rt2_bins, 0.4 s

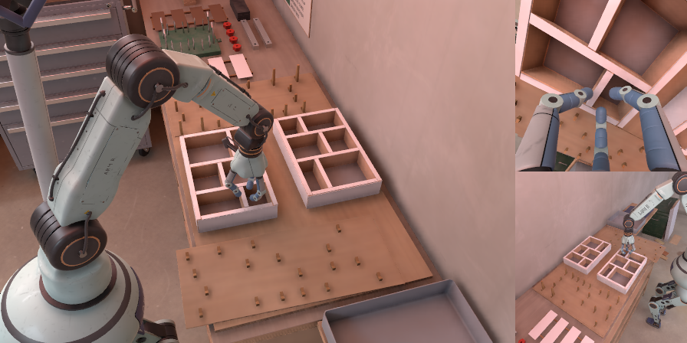R 388 178 92, -8 0 -100, 100 -1 -8, 29, tips 0 -23 146, 20 11 147, -20 11 146. Base. Camera 197 -683 1079, 17 67 -72, 97 -25 0

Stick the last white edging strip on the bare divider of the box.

0 166 89 132 128 125 128 202 128 128 128 128 128 128 128 128 128 128 128 128
